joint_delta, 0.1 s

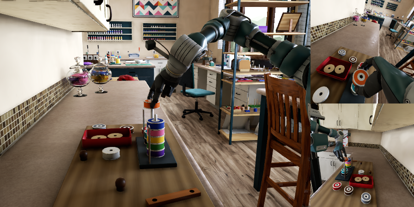R joints 123 30 -118 109 -104 92 -25, 570 -115 173, 39 12 -91, 28 -96 -1, 49, tips 15 14 124, 23 78 125, 7 78 125, -10 42 56, -22 42 51. Torso joints 685. Base. Camera 373 745 366, 21 -95 -22, -98 -21 0

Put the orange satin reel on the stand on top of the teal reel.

R477497489508478490523485t501512499i499495499m500493499r500499501l501500500 B500500500
